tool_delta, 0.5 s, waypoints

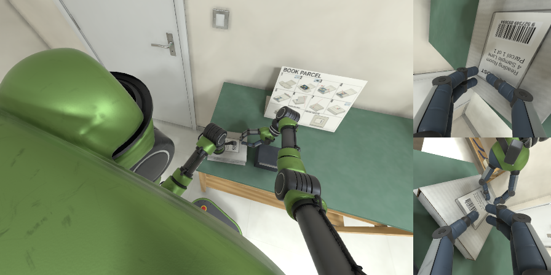R 193 720 387, -89 45 -1, -40 -77 49, 12, tips 0 -15 146, 12 14 147, -12 14 146. L 74 750 407, 16 75 64, 6 64 -76, 14, tips 0 16 145, 12 -15 146, -12 -15 147. Base. Camera 809, 0 87 49, 100 0 0

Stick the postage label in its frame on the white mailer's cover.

R504502514518514451501t500500500i500500500m500500500 L499505504499500500527t500528505i500500500m500499500 B500500500
